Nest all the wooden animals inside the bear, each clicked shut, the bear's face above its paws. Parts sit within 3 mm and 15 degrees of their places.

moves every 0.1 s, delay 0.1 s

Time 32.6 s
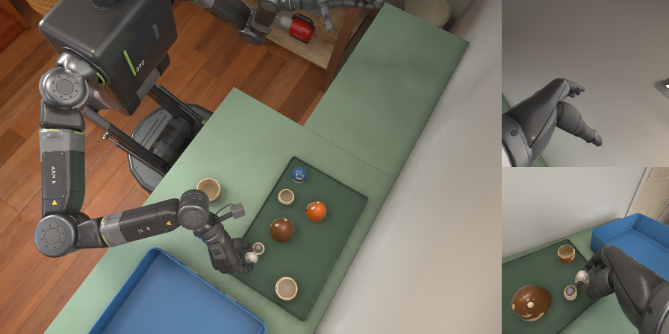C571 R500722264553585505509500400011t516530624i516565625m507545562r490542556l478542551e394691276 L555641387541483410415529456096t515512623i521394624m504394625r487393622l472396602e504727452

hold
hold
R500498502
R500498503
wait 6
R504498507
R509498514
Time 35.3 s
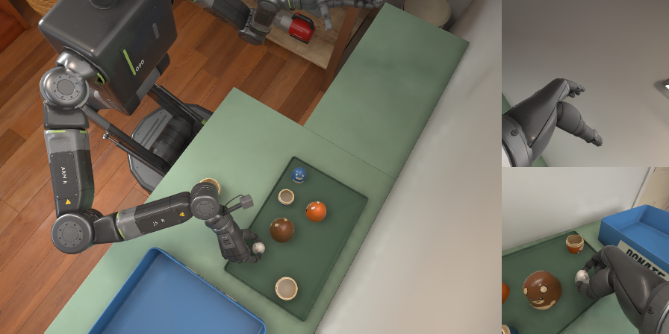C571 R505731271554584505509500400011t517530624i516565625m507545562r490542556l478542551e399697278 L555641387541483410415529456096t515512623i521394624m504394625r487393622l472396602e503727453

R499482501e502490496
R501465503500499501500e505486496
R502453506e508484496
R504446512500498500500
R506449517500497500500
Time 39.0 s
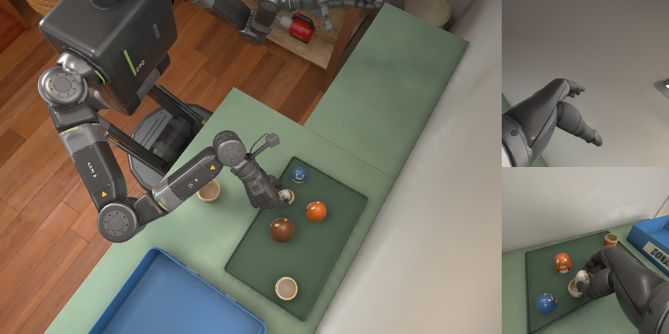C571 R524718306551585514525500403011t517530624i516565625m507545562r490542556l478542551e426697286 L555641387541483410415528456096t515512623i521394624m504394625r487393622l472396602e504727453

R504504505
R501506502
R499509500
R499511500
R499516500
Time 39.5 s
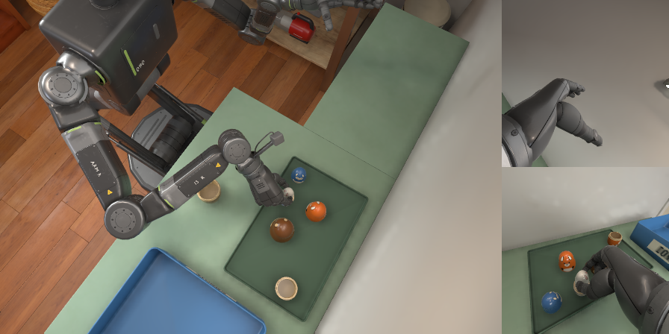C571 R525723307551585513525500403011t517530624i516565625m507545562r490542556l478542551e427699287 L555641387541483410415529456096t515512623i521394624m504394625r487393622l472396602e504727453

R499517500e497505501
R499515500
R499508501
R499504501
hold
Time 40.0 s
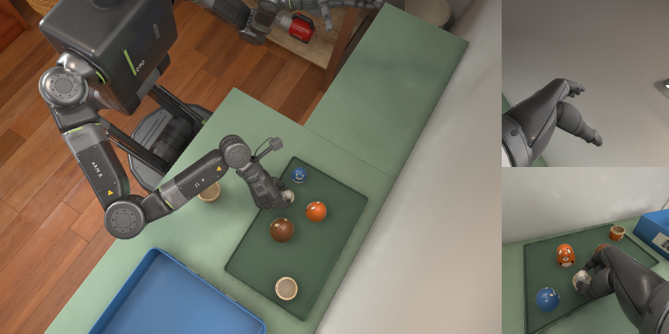C571 R525729307552585513525500403011t517530624i516565625m507545562r490542556l478542551e425701287 L555641387541483410415529456096t515512623i521394624m504394625r487393622l472396602e503727453

hold
hold
R499499500t501510498i500490498
Rt501500500i500499500
Rt500499500i500501500
R499499501t500499500i501501500
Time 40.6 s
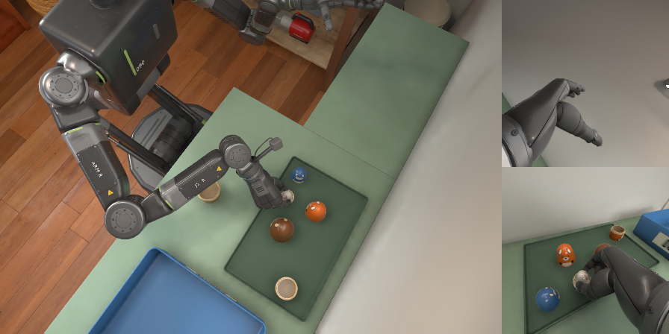C571 R525729307552585513525500403012t517529624i515566625m507545562r490542556l478542551e425701287 L555641387541483410415529456096t515512623i521394624m504394625r487393622l472396602e503727453

R499497501t500499500i501502500
R499495501t500498500i501502500
R499488500t499490500i500509500m500499504r500500503l500499503
R499482503500501500500t499486500i499512500m500498507r500499504
R500479514501504497500t499489500m499499508r500498507l501498506
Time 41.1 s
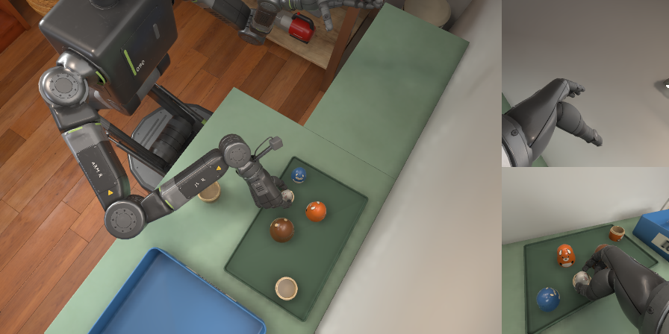C571 R525727307552585513525500403018t516524624i516570625m507545563r490542557l478541551e426701287 L555641387541483410415529456096t515512623i521394624m504394625r487393622l472396602e503727453

R502483527502506494500m499500506l500499503
R503494535502508491500m500500505r500500504e520509516
R504505538501509491500m500500503r500500502l500500502e520514520
R505512528501507493500r500500502e516514518
R505512516500504496500r500500502
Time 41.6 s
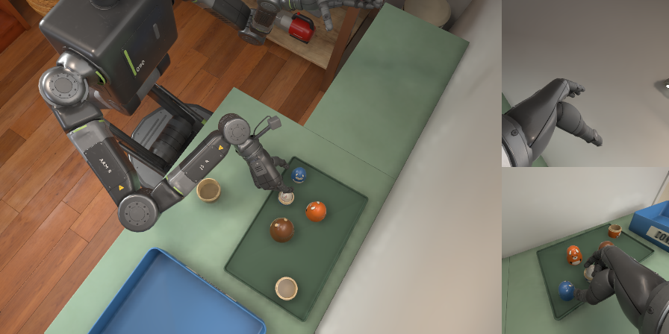C571 R527723322563578509513500401034t515513624i516580625m506544574r490540564l478540557e435705295 L555641387541483410415529456096t515512623i521394624m504394625r487393622l472396602e504727452

R503508505l500500502
Rr500500501
Rl501500501
R499500500
hold
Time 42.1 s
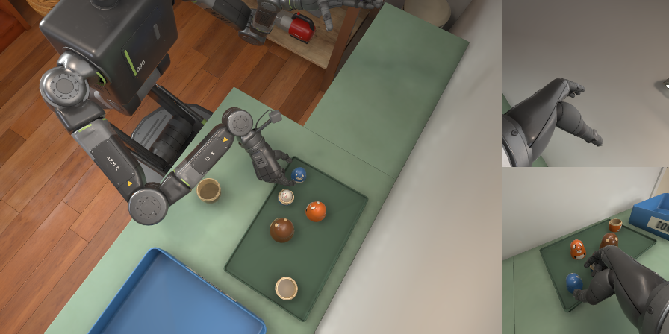C571 R529726324564576507511500401034t515513624i516580625m506544574r490540566l479539559e436706296 L555641387541483410415529456096t515512623i521394624m504394625r487393622l472396602e504727452

hold
hold
R504503500
R509508501
R512512502
R512513502
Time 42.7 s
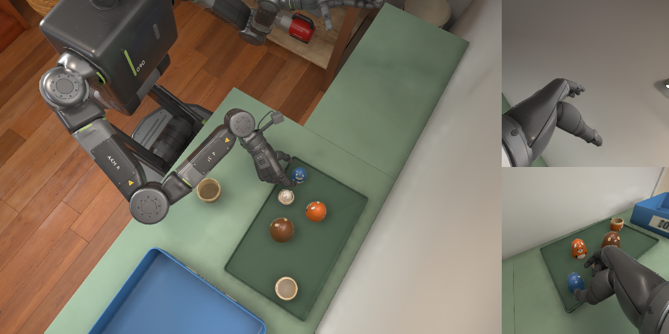C571 R531728324564576507511500401034t515513624i516580625m506544574r490540566l479540559e438707298 L555641387541483410415529456096t515512623i521394624m504394625r487393622l472396602e504727452

R510511501
R508508501
R504504501
R501502500
hold
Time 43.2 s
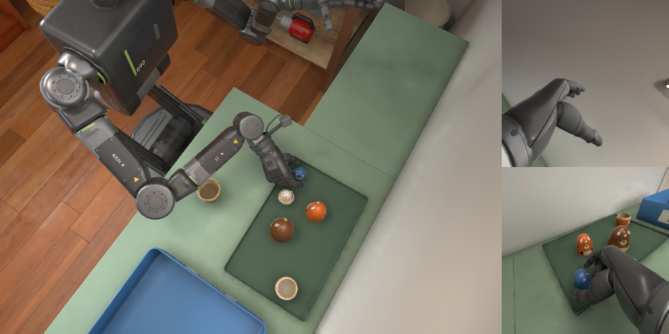C571 R536733325564576507511500401034t515513624i516580625m506544574r490540566l479540559e439709301 L555641387541483410415528456096t515512623i521394624m504394625r487393622l472396602e504727452

R499499500
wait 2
Rt500505500i500495500
hold
Rt500505500i500495500
Rt500504500i500495500
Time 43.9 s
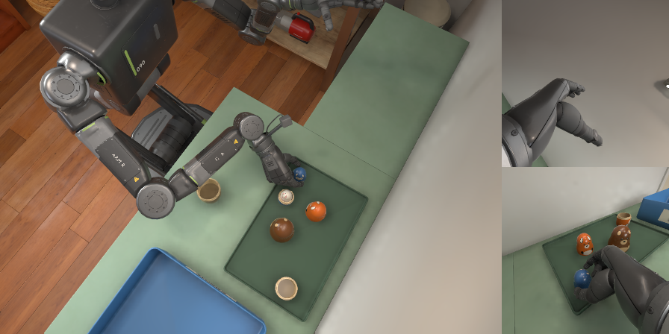C571 R536733325564576507511500401027t515518625i516575625m506544574r490540566l479540559e439709301 L555641387541483410415529456096t515512623i521394624m504394625r487393622l472396602e504727452

Rt499504500i499495500
Rt499504500i499495500
Rt500504500i500495500
Rt500501500i500498500
Rt501509498i501491498m500500499r500500499l500500499
Rt501517496i502482495m500500497r500500497l500500497
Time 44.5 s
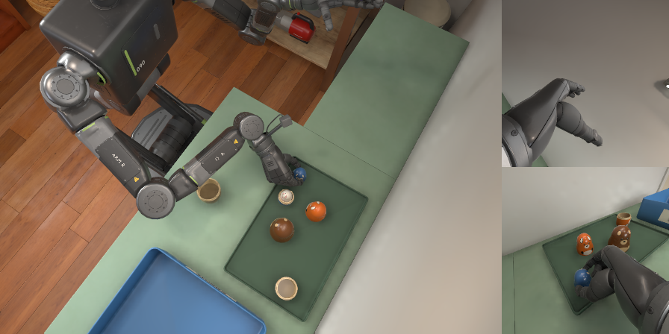C571 R536733325564576507511500401020t515522625i515570626m506544573r490540566l479539559e439709301 L555641387541483410415529456096t515512623i521394624m504394625r487393622l472396602e504727452

Rt502523494i503477493
Rt502522494m500500497r500500497
R499493500t502524493i504477493m500500497r500500497l501501498
R499483499m500500497l501501498e503491497
R498468497m500500497r500500497l500501498e504484493
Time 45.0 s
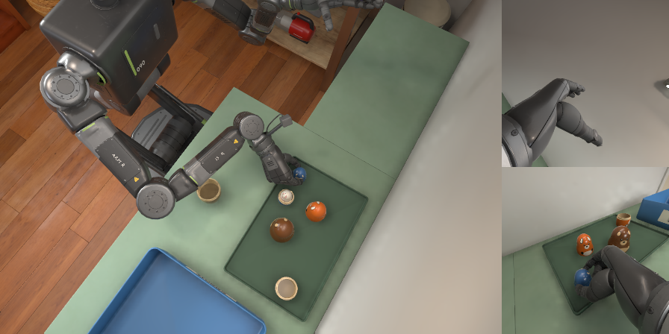C571 R536732325564576507511500401018t515523624i516569625m506544569r490540562l479540555e439709301 L555641387541483410415529456096t515512623i521394624m504394625r487393622l472396602e504727452

R497454492501499500500e504478490
R494452482501497500500m500500497r500500497l500500498e496478484
R490459468500495500500e484480476
R486473456500494500500m500500497r500501498l500501498e471485471
R484486449500493500500e461490470
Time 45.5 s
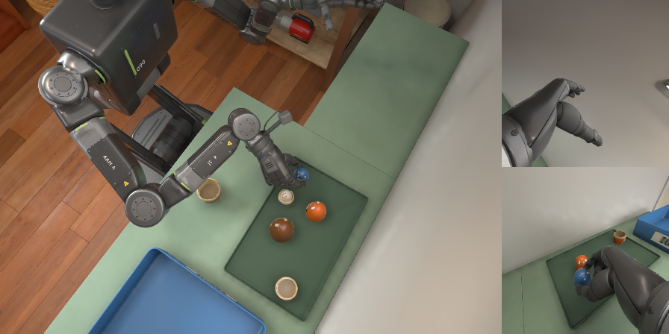C571 R532711313564576511517500401018t515523624i517569625m506544564r490540558l479541552e434698291 L555641387540483410415528456096t515512623i521394624m504394625r487393622l472396602e504727452

R485496453500493499500e461493476
R488499465500494499500m500501499r499501499l500500499
R493499479
R497499491
R499499498t503523494r500501499
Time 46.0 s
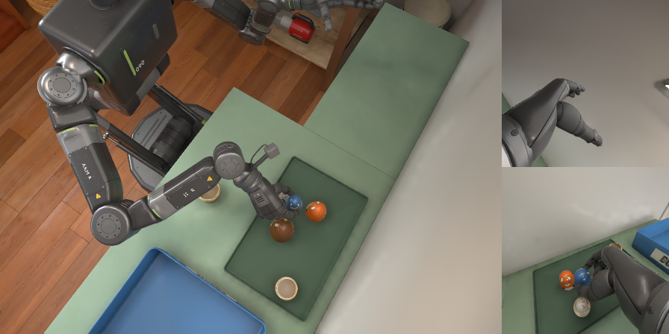C571 R528710297563576516525500403019t515523624i517569625m506545563r490542557l478542551e422696283 L555641387541483410415529456096t515512623i521394624m504394625r487393622l472396602e503727453

R499499500
hold
hold
hold
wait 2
R498500506
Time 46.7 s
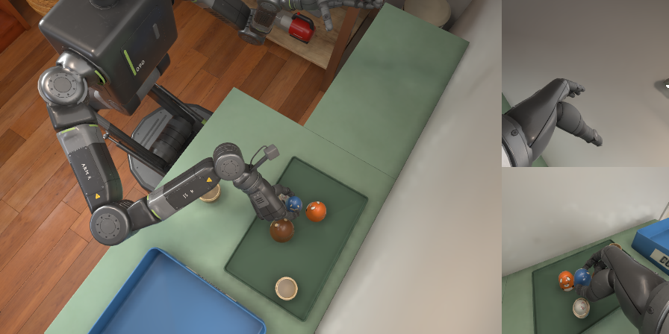C571 R528711297563576516525500403019t516523624i517569625m506545563r490542556l478542551e421696283 L555641387541483410415529456096t515512623i521394624m504394625r487393622l472396602e503727453

R496503512
R494506519
R493509522
R494509520
R496509515
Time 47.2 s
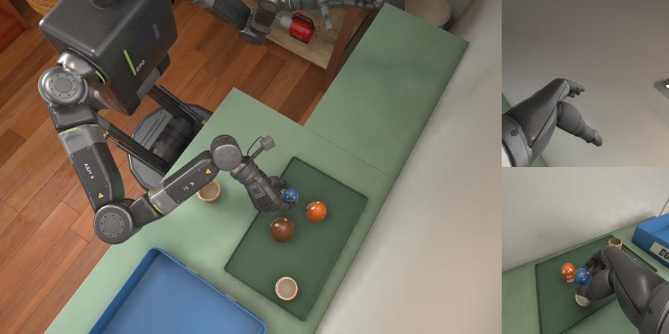C571 R525714305563576516525500403019t516523624i517569625m506545563r490542556l478542551e422699285 L555641387541483410415529456096t515512623i521394624m504394625r487393622l472396602e503727453

R498511508
R499514503
R499519500e496505500
R499521500
R499517500
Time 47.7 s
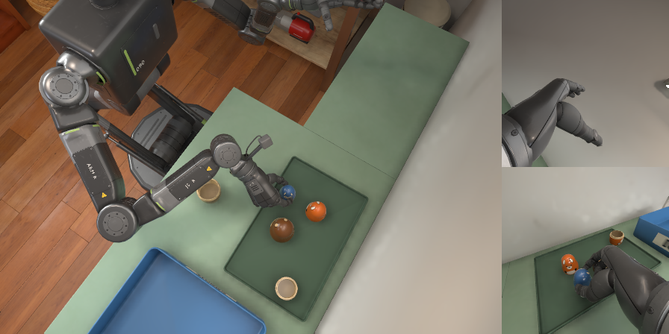C571 R525722307563576516525500403019t516523624i517569625m506545563r490542556l478542551e421702286 L555641387541483410415529456096t515512623i521394624m504394625r487393622l472396602e503727453

R499513500
R499511500
R499510501
R499507501
R499506501
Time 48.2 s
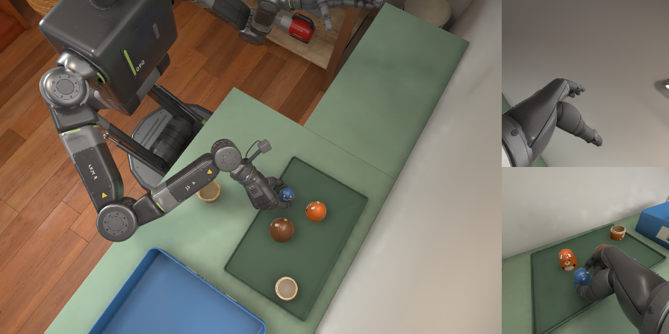C571 R525727307564575516525500403019t518523624i517569625m506545563r490542556l478542551e420705286 L555641387541483410415529456096t515512623i521394624m504394625r487393622l472396602e504727452

hold
hold
R499495501
R499483500
R500467498e506484495
R499456494e506478493
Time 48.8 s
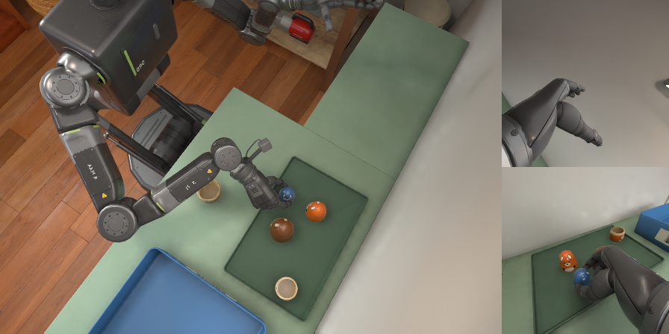C571 R525723307563576516525500403019t517523624i517569625m506545563r490542556l478542551e420704286 L555641387541483410415529456096t515512623i521394624m504394625r487393622l472396602e504727452

R496450486500501500500e503476491
R495451478500502501500e500476491
R494459466500503500500e494478490
R493470457500504500500e487483489
R492482450500504500500e482489490
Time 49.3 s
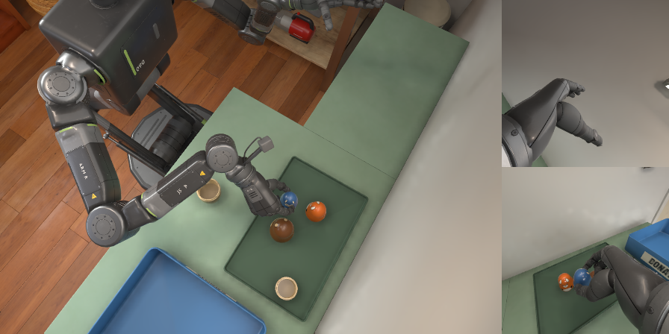C571 R523702295563576514521500402019t517523624i517569625m506545563r490542556l478542551e421692282 L555641387541483410415529456096t515512623i521394624m504394625r487393622l472396602e503727453

R492490448500504500500e480491491
R491496446500505499500
R491499446500505500500
R491499446499505500500
R491499446499505500500
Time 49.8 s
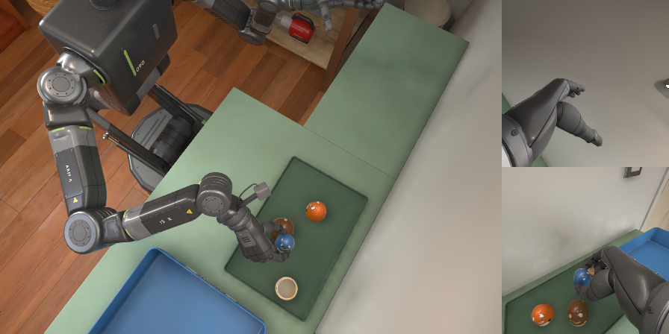C571 R519698265564576509513500401019t517523624i517569625m506545563r490542556l478542551e410688277 L555641387541483410415529456096t515512623i521394624m504394625r487393622l472396602e504727453

R491505448500505500500
R491512449500505499500e492499498
R492522454499505499500e493502499
R493529461499504500500
R495528473
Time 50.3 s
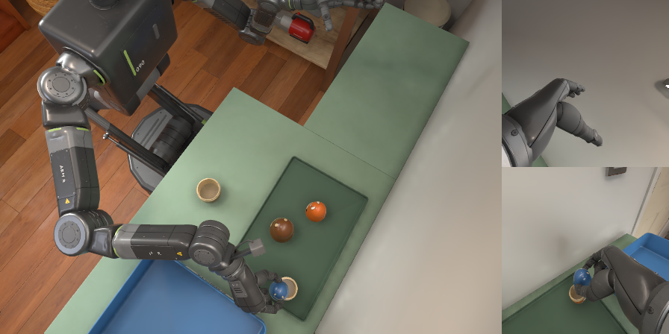C571 R516705242565576504506500400019t517523624i517569625m506545563r490542556l478542551e407688276 L555641387541483410415529456096t515512623i521394624m504394625r487393622l472396602e503727453

R497521484500502500500
R499511494
R499504499
hold
hold
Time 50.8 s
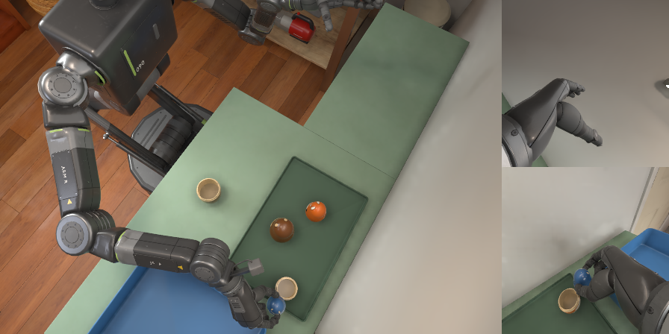C571 R514713235565576503504500400019t517523624i517569625m506545563r490542556l478542551e406691277 L555641387541483410415529456096t515512623i521394624m504394625r487393622l472396602e503727453

hold
hold
hold
R501498502
hold
R500498502
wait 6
R504498506
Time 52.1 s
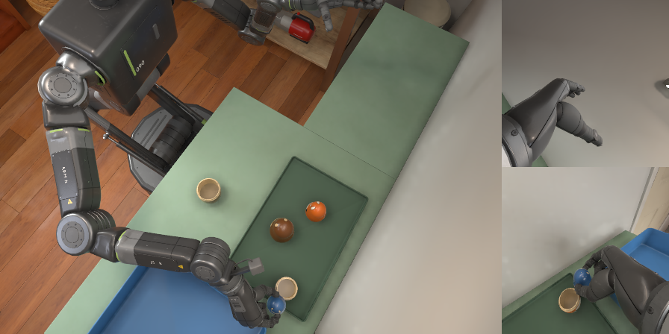C571 R515713235565576503504500400019t517523624i517569625m506545563r490542556l478542551e406691277 L555641387541483410415529456096t515512623i521394624m504394625r487393622l472396602e503727453

R508497512
R514497519
R516498520
R515500519
R510501514
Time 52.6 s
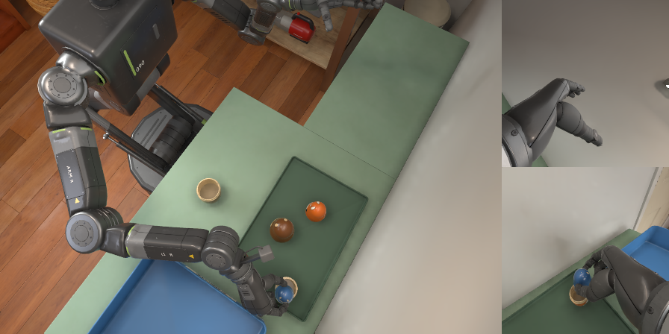C571 R520713242565576503504500400019t517523624i517569625m506545563r490542556l478542551e411692278 L555641387541483410415529456096t515512623i521394624m504394625r487393622l472396602e503727453

R505504508
R501507503
R500509501
R499510501e499501500
R499512501
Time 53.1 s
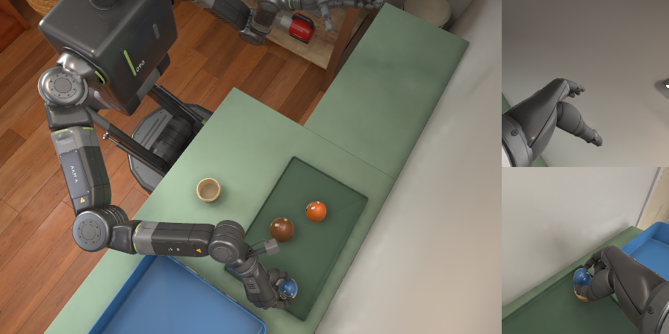C571 R523717245565576503504500400019t517523624i517569625m506545563r490542556l478542551e413694279 L555641387541483410415529456096t515512623i521394624m504394625r487393622l472396602e503727453

R499512500
R500514501
R500513501
R499511501
R499507501
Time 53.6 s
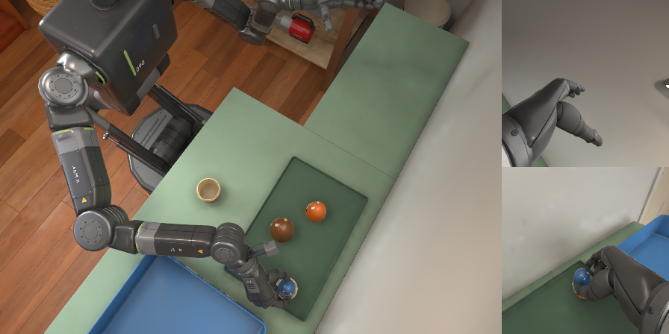C571 R523724245565576503504500400019t517523624i517569625m506545563r490542556l478542551e412696280 L555641387541483410415529456096t515512623i521394624m504394625r487393622l472396602e503727453

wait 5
R499499500
hold
hold
hold
R499500501t500512497i500488497
Rt499500500i500499500
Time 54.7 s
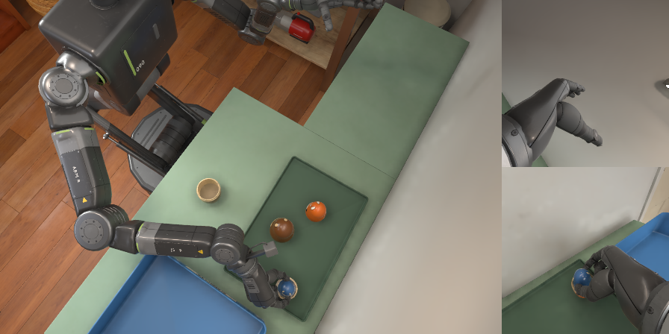C571 R523726244565576503504500400019t517523624i517569625m506545563r490542556l478542551e412697280 L555641387541483410415529456096t515512623i521394624m504394625r487393622l472396602e503727453

Rt500499500i500501500
R499499501t500499500i501502500
R500497501t500499500i500502500
R500494501t500498500i500502500
R500486502t499492500i499508500m500499504r500500503l500499503
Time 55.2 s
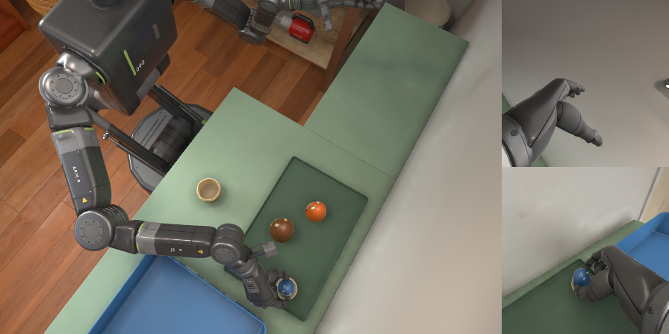C571 R522726245565576503504500400023t517521625i517572626m506545563r490542556l478542551e412697280 L555641387541483410415529456096t515512623i521394624m504394625r487393622l472396602e503727453

R501479504500498500500t499488500i499513500m500498507r500499504
R506476516500494501500t499490500m500498507r500497504l501498506
R511480529499489502500t499494500i499506500m500500506r500499505
R516489540499485503500m500501505r500499505l500500503e508494500
R518496544499483504500r500500504l500500502e510495501
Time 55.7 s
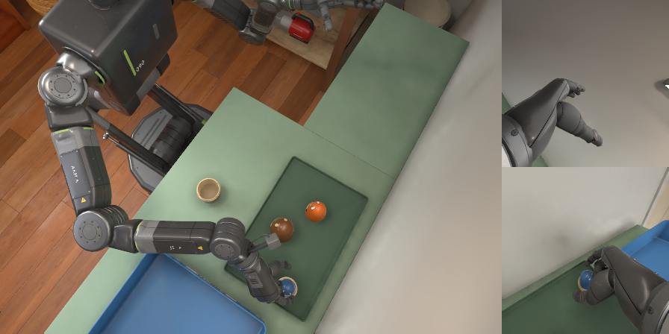C571 R525717252563578509514500401040t516508625i515585626m506543571r490540562l479539557e414694280 L555641387541483410415529456096t515512623i521394624m504394625r487393622l472396602e503727453

R519500545499482504500l500500502
R519501546499482504500r500500502
R518502547498481504500r500500501
R518501546498482504500
R518502545498483503500e519498508
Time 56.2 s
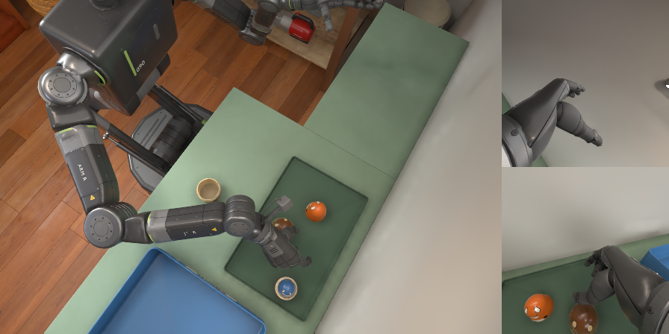C571 R535718276551582525544500410042t515508625i515585626m506544574r490540566l478539559e422694282 L555641387541483410415529456096t515512623i521394624m504394625r487393622l472396602e504727452

R518504542498484503500e519498508
R513509530499489502500
R509512518500494501500
R504508508500498500500t500501500
hold
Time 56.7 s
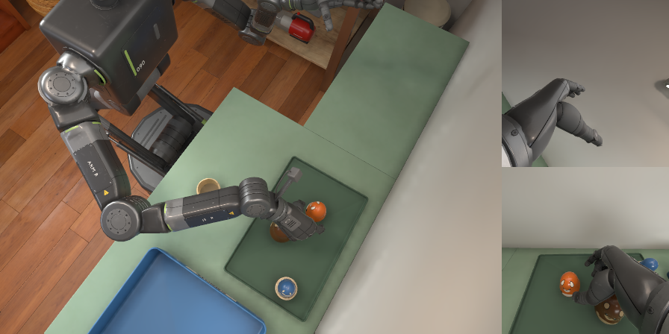C571 R542722291542585532561500421042t515508625i515585626m506544574r490540566l478539559e428694285 L555641387541483410415528456096t515512623i521394624m504394625r487393622l472396602e504727452

hold
hold
R500499500
hold
hold
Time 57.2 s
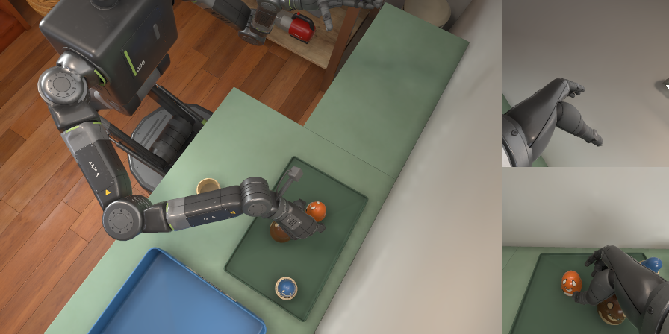C571 R542723292542585532561500421041t515508625i515585626m506544574r490540566l478539559e428695286 L555641387541483410415529456096t515512623i521394624m504394625r487393622l472396602e504727452

hold
R503504504
R508509508
R511514510
R510514509
R507513507
